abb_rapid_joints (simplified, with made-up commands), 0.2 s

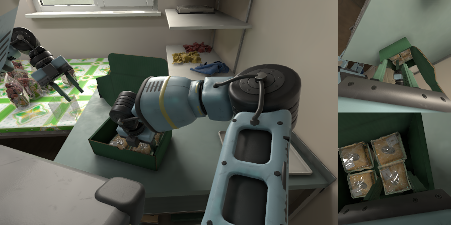R joints 135 13 -111 107 -93 70 -86, 475 -13 44, 27 -1 -96, 0 -100 0, 65. L joints 130 61 -88 95 -54 82 -95, 510 260 190, -1 -57 -82, 75 -54 37, 40. Torso joints 401. Base. Camera 115 -225 503, 76 24 -61, 30 -95 -1
T_ROB_R: MoveAbsJ [135.5,13.2,-110.8,107.2,-93.4,70.2,-85.8], v10, fine, tool0;
T_ROB_R: g_MoveTo 64.9;
T_ROB_L: MoveAbsJ [129.6,60.6,-88.4,94.8,-54.1,81.5,-95.3], v10, fine, tool0;
T_ROB_L: g_MoveTo 40.1;
Set_torso [401.0];
Set_base [0.0,0.0,0.0];

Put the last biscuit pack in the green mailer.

T_ROB_R: MoveAbsJ [135.3,12.9,-111.8,107.1,-93.8,69.3,-85.5], v30, fine, tool0;
T_ROB_R: g_MoveTo 63.4;
T_ROB_L: MoveAbsJ [129.5,60.6,-88.5,94.8,-54.1,81.5,-95.3], v10, fine, tool0;
Set_base [0.0,-0.1,0.0];
